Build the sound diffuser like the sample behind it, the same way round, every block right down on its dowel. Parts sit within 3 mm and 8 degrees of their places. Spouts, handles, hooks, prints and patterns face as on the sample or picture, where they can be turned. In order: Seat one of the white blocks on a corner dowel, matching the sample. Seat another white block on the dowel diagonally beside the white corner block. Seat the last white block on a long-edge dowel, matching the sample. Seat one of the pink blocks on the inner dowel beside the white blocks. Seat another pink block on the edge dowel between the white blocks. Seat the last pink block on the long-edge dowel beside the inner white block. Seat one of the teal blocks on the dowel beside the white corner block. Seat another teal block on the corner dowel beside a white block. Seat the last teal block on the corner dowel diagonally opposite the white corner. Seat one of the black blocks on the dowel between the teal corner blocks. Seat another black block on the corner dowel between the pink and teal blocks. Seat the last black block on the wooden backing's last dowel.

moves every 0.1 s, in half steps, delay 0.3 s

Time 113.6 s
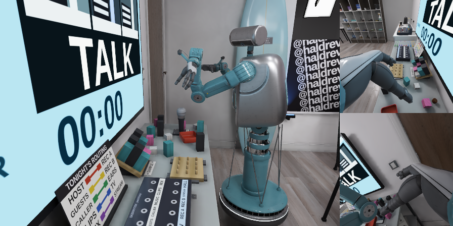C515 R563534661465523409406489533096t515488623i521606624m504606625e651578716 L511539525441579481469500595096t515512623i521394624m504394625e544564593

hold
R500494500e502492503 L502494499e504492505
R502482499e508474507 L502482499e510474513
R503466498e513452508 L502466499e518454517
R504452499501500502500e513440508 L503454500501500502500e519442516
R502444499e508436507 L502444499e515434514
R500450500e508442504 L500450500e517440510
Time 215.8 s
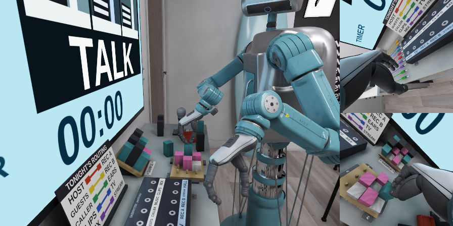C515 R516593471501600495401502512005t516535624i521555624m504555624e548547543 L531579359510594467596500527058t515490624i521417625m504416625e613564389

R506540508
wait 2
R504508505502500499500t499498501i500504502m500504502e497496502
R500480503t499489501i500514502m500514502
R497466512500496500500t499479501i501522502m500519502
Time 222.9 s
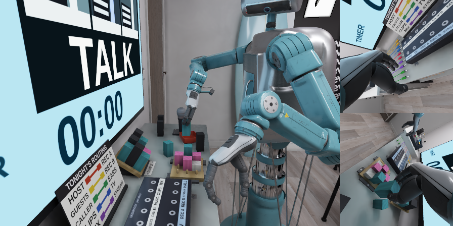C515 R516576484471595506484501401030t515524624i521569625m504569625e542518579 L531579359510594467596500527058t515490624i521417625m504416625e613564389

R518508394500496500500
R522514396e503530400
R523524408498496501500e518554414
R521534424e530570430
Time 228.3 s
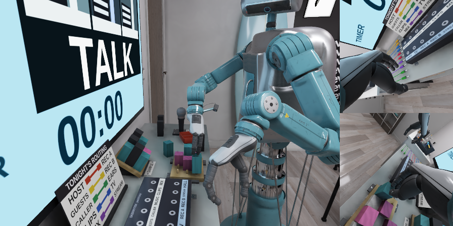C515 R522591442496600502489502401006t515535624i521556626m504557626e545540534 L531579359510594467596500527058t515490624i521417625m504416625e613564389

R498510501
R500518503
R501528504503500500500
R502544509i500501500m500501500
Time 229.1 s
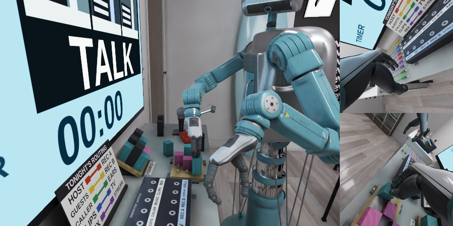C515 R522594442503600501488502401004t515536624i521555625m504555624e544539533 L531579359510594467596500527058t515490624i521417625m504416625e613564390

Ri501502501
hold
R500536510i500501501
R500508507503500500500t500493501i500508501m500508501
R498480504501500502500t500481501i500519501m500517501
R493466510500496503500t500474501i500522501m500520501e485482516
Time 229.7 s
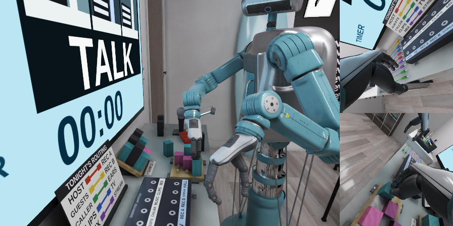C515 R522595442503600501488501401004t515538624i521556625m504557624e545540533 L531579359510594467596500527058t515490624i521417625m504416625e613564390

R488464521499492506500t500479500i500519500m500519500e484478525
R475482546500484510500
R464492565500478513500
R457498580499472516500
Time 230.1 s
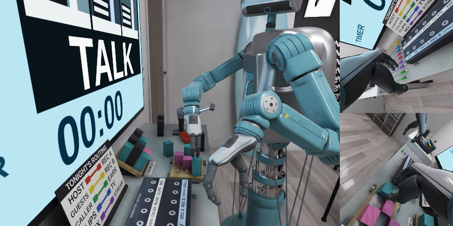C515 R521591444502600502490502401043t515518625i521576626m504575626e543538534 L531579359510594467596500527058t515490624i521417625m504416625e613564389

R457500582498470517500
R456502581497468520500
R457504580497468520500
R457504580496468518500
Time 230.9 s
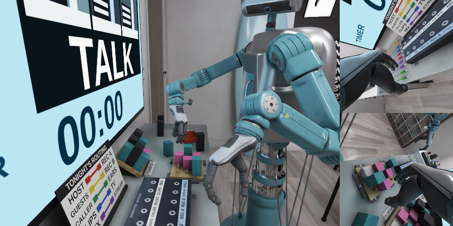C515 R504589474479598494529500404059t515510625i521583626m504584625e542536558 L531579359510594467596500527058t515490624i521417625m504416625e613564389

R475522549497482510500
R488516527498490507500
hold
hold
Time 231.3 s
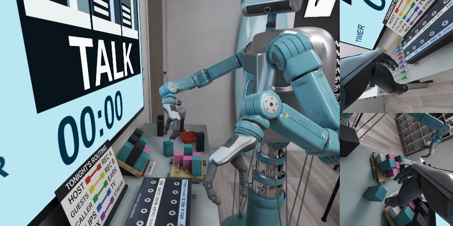C515 R496592489471595485546499411059t515510625i521583626m504584625e545537566 L531579359510594467596500527058t515490624i521417625m504416625e613564389

hold
R500522500502500499500t500506500i500495500m500494500e498500494
R500544500t500512500i500489500m500489500
R503552500t500513500i500489500m500488500
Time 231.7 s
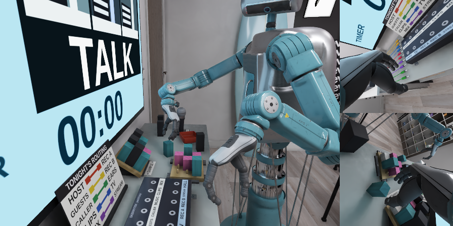C515 R495594491470594483549500413059t515510625i521583626m504584625e546538567 L531579359510594467596500527058t515490624i521417625m504416625e613564389

R503544500501500502500t500511500i500487500m500488500
R501526502501500502500t500511500i500486500m500488500
R501512502t500500499i500498499m500500499
Rt501512496i499494497m500499498
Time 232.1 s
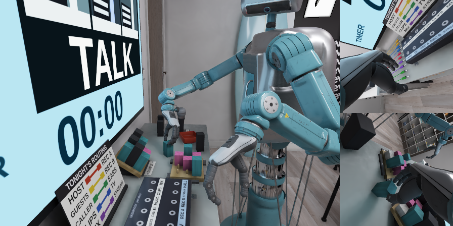C515 R495602491470594483549500413036t515521625i521572626m504572625e546540565 L531579359510594467596500527058t515490624i521417625m504416625e613564389

R500508503t503524492i499487495m500495497
Rt504530490i499481494m500491497
hold
Ri499480494m501490497
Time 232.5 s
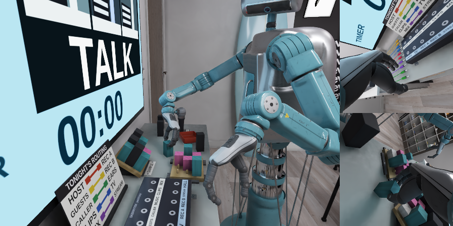C515 R495604492470594483549500413032t515523624i521569625m504570625e547542564 L531579359510594467596500527058t515490624i521417625m504416625e613564389

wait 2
R500486500
R502466499502504499500
R500442493500510500500
R504428485500518500500
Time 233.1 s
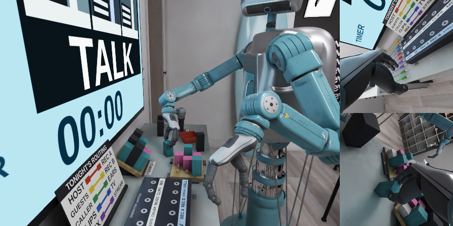C515 R495604492470594484549500413030t515524624i520569625m504569625e547542564 L531579359510594467596500527058t515490624i521417625m504416625e613564389

R508418467500524500500
R510422447500528500500e481462502
R513438425499530498500
R515456411499530498500
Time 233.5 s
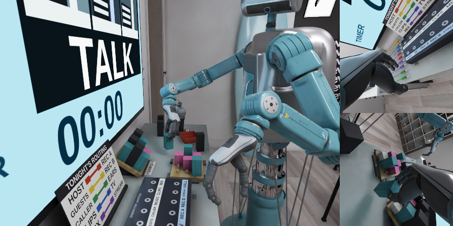C515 R496592489468594487540501409030t516524624i520569625m504569625e546538568 L531579359510594467596500527058t515490624i521417625m504416625e613564389

R518476404499532498500
R520488400500532500500
R519498398500532500500
R517506400498530501500e494498412
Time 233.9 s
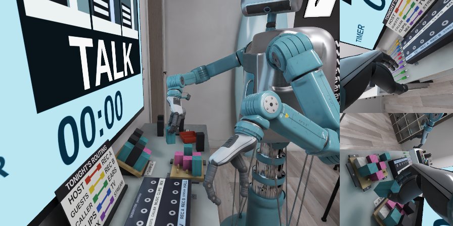C515 R498580474467594494520501402030t516524624i520569625m504569625e542532564 L531579359510594467596500527058t515490624i521417625m504416625e613564389

R517514410498526501500e496492418
R515520424500522500500e503498425
R510528450500516500500t502528491i500480494
R505530474500510500500
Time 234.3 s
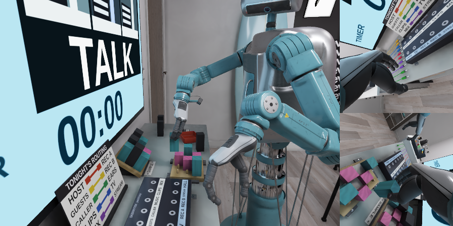C515 R502580453466594501498501400030t516524624i520569625m504569625e539532547 L531579359510594467596500527058t515490624i521417625m504416625e613564389

R501520492
R502508499
hold
hold
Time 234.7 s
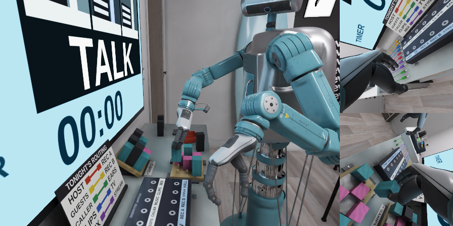C515 R504585444466594505488501401030t515524624i521569625m504569625e540533535 L531579359510594467596500527058t515490624i521417625m504416625e613564389

hold
R499498498497496500500
R499500498497494500500
R499512498
R502524499500498500500
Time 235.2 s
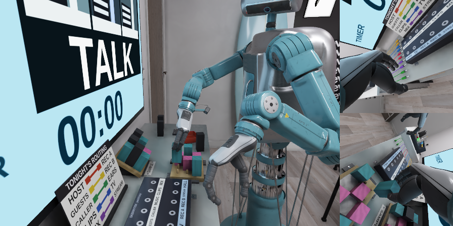C515 R504586444466594505488501401030t515524624i521569625m504569625e541533534 L531579359510594467596500527058t515490624i521417625m504416625e613564389

R503528500
R502530503
R502530503
R502528503
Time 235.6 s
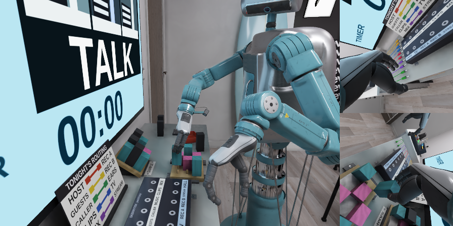C515 R504589443466594503491500400030t515524624i521569625m504569625e541535534 L531579359510594467596500527058t515490624i521417625m504416625e613564389

R503522500
R503518500
R501516502500502500500
R501516502502504499500
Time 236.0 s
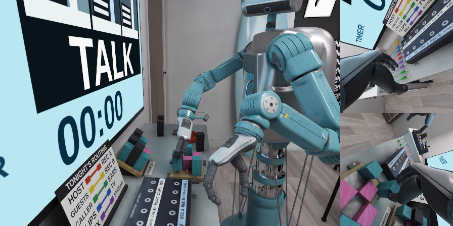C515 R504595444466594503491500400030t515524624i521569625m504569625e543538534 L531579359510594467596500527058t515490624i521417625m504416625e613564389

hold
R501514504
hold
hold
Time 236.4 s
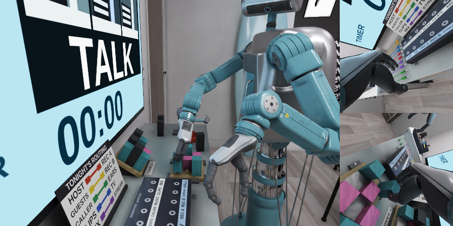C515 R505597444466594503490500401030t513524624i521569625m504569625e544539534 L531579359510594467596500527058t515490624i521417625m504416625e613564389

hold
R500510503t503515497i500490498m500495499
R500506503500500500500t501500500i500499500m500499500
R498504501t500499500i500501500m500501500
R498496501500500497500t500499500i500502500m500502500
R496472501502500489500t500499500i500502500m500502500
R493448500498502481500t500498500i500502500m500503500
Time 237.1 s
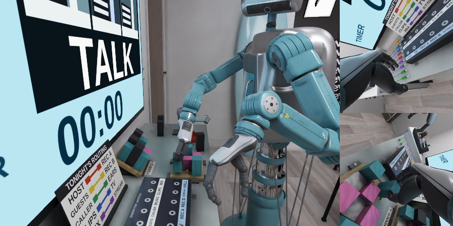C515 R505597444466594503489499401032t513523624i521569625m504570625e544539534 L531579359510594467596500527058t515490624i521417625m504416625e613564389

R494458499498502484500i500502500
R497484500500500493500t501498500m500501500
Rt501499500
Rt501500500
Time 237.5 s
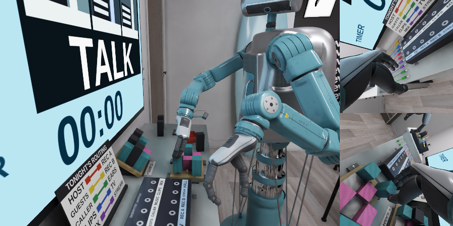C515 R504592444472596503489500401037t513521624i521572626m504573625e542536533 L531579359510594467596500527058t515490624i521417625m504416625e613564389

Rt501500500
R500500500500500497500t501506500i500494500m500495500
R500500500500500493500t501511500i500488500m500489500
R500500500500502490500t501511500i500487500m500488500
R497502500500502487500t500510500i500493500m500488500
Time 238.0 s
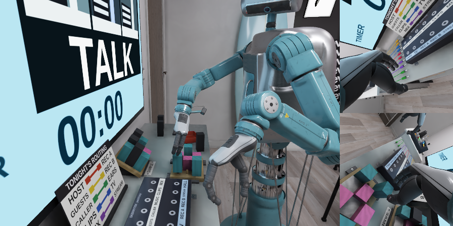C515 R504590444476597503489500401039t514519624i521573626m504574625e542535533 L531579359510594467596500527058t515490624i521417625m504416625e613564389

R497502500499500486500t500508500i500494499m500495500
R497502500499500486500t500502500m500496500
R498502501499502488500t500503500i500497500
R498502501499502488500t500499500i500499500
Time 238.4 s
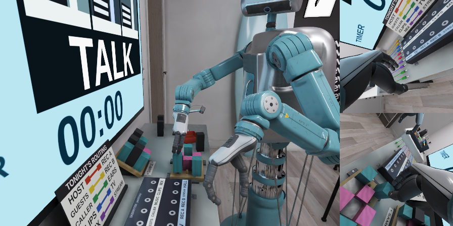C515 R504590444482598503488501401015t515531624i521561626m504561625e542534532 L531579359510594467596500527058t515490624i521417625m504416625e613564389

R498502501500500487500t500501500e499490488
R497502500500500487500i500499500
R497502500500500487500e498486484
R499502498498500487500t500501500
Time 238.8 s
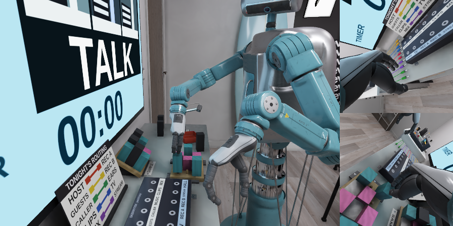C515 R504590444491600502488501401007t515535624i521557625m504557625e542534530 L531579359510594467596500527058t515490624i521417625m504416625e613564389

R497504500498500491500t500501500
R500508500t500501500
R500518503502500499500
R500530507
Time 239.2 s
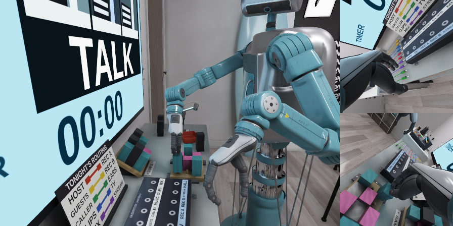C515 R504591444501600502488502401006t515536624i521556625m504557625e542532526 L531579359510594467596500527058t515490624i521417625m504416625e613564389

R501542512i500501500
R501552514504502499500
R500554513t499501500i500502501
Rt499502500i500503501m500502501
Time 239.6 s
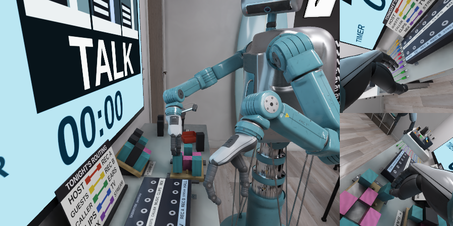C515 R504592444503600502488502401005t515536624i521556625m504556625e543533525 L531579359510594467596500527058t515490624i521417625m504416625e613564389

Rt499501500m500502501
Ri500503501m500502501
hold
R501534512t499496501i500507501m500506502
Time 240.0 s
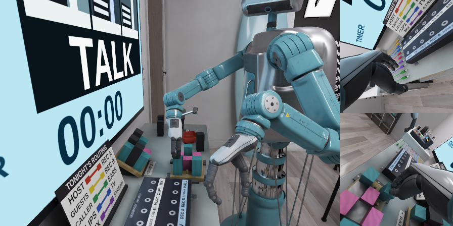C515 R504595444503600501488502401004t516537624i521556625m504556625e544534524 L531579359510594467596500527058t515490624i521417625m504416625e613564389

R500508507503500500500t499489501i501514501m500514502e496496511
R500478503500500500500t499480501i501521501m500518501
R506462508498500501500t499473499i500527499m500526500
R516462525499498506500t500481499i500518499m500519499
R529476556500496510500t500490500i500508500m500510500
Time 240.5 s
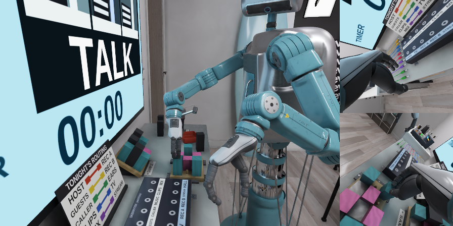C515 R504595445503600503488503401017t515532625i521564625m504563625e543533525 L531579359510594467596500527058t515490624i521417625m504416625e613564389

R539486578500494510500i500500501m500502500
R549492595500492513500m500499500e495500624
R554492602501490514500
R555494606502488516500m500499500
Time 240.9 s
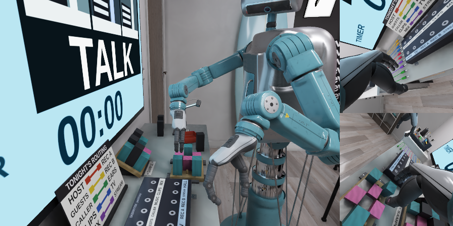C515 R508588452498600502489502401060t515510624i522585625m504585625e540532537 L531579359510594467596500527058t515490624i521417625m504416625e613564389

R554496605500490517500
R554498605499490516500
R554498605499490516500
R553502603499490516500
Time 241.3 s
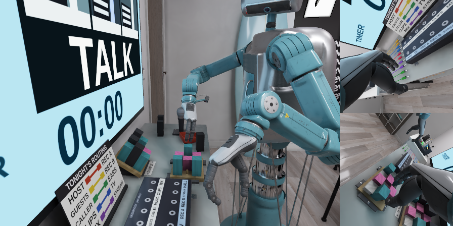C515 R519586473486599502496501400059t515510625i521583626m504584625e541532562 L531579359510594467596500527058t515490624i521417625m504416625e613564389

R549506595501490514500
R541512577500492510500
R531516557500496507500
R517514530501498504500
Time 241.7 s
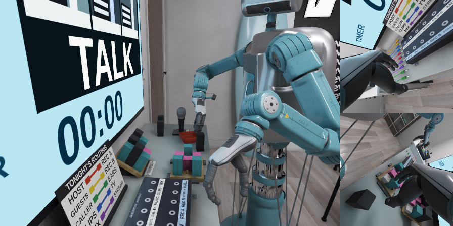C515 R528586492476597499502500400059t515510625i521583626m504584625e552531586 L531579359510594467596500527058t515490624i521417625m504416625e613564389

R506506511
hold
hold
hold
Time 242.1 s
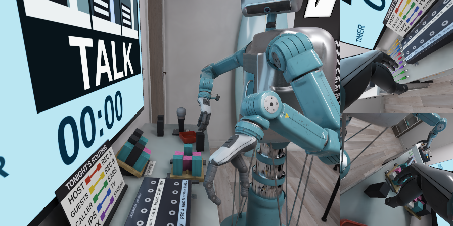C515 R535588504469595498506500400059t515510625i521583626m504584625e562531598 L531579359510594467596500527058t515490624i521417625m504416625e613564389

R500524500500498500500t501504500i500495500m500495500
R502546499t501510500i500489500m500489500
R503552500499498498500t500511500i500488500m500488500
R503542500t500511500i500488500m500488500
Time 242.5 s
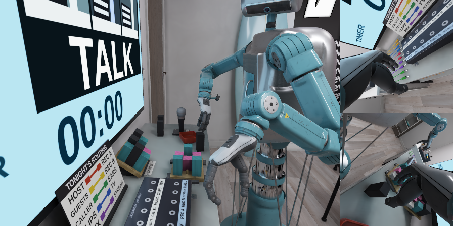C515 R535589505469595498506500400059t515510625i521583626m504583625e562531598 L531579359510594467596500527058t515490624i521417625m504416625e613564389

R503526500t500511500i500487500m500488500
R500512500t500507500i500497500m500490500
Rt501510498i499494498m500499499
R500508503t502523493i499488495m500497497
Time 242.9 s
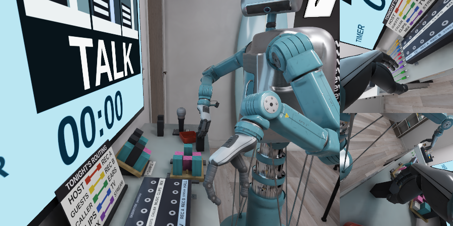C515 R535598505470595497507500400033t515521625i521570626m504569625e564535597 L531579359510594467596500527058t515490624i521417625m504416625e613564389

Rt503531489i499481493m500493495e496496498
Rt503529490m501491496
Rt504530490i499478493m501488496
hold
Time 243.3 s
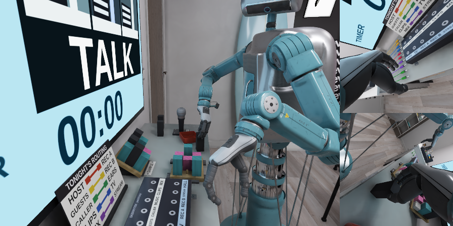C515 R535599504470595497507499400031t514523624i521569625m504569625e564535597 L531579359510594467596500527058t515490624i521417625m504416625e613564389

Rm500489497
R500492500
R500474500
R498448494501502502500
R496428485500504503500
R490416467500504503500
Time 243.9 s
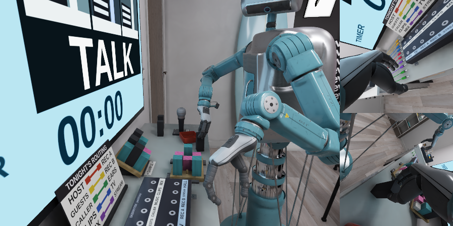C515 R535599505470595497507500400030t515523624i520568625m504568625e563534597 L531579359510594467596500527058t515490624i521417625m504416625e613564389

R485418446501506504500
R479428428501506504500
R473442415499508506500
R471456404499508506500
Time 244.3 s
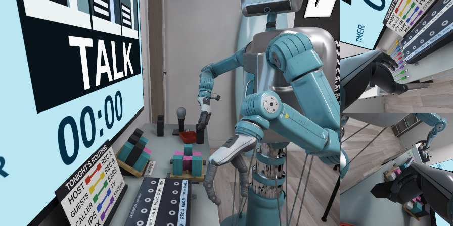C515 R534585501469595498505500400030t515523624i520568625m504568625e560530596 L531579359510594467596500527058t515490624i521417625m504416625e613564389

R470468400499508506500
R470480397499506506500e453496395
R469486396499506506500
R469490396499508506500
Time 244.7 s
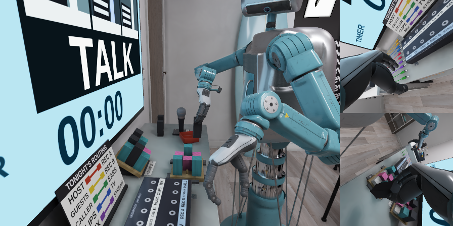C515 R529572484465594500500500400030t515523624i520568625m504568625e547530580 L531579359510594467596500527058t515490624i521417625m504416625e613564389

R467496397499508506500
R470506400499506506500
R473516410499504506500
R479526433501504504500
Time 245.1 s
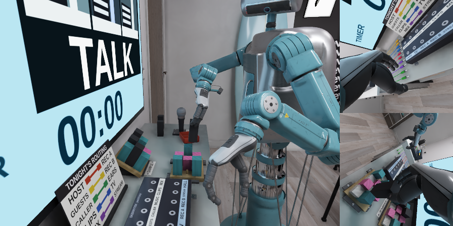C515 R522569463462593502495500400030t515523624i520568625m504568625e539529558 L531579359510594467596500527058t515490624i521417625m504416625e613564389

R488536461
R495532484500502503500
R496516495t502530490
hold
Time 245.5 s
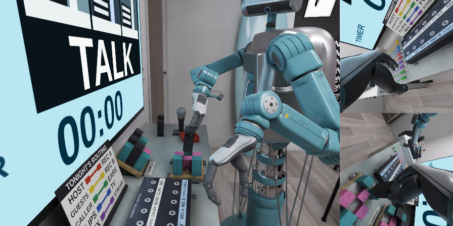C515 R516572444460591505490501400030t515523624i520568625m504568625e539530538 L531579359510594467596500527058t515490624i521417625m504416625e613564389

hold
hold
R500500500500494500500
R502500499500490500500
